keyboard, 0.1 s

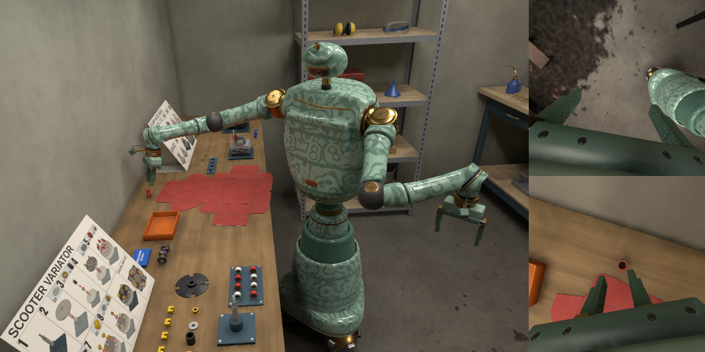R -534 749 1445, -21 96 -15, -55 1 84, 34. L 597 749 986, 0 100 0, -76 0 66, 110. Base. Camera 832, -2 46 89, 100 4 0

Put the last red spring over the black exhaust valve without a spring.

R> a5 f10 w1
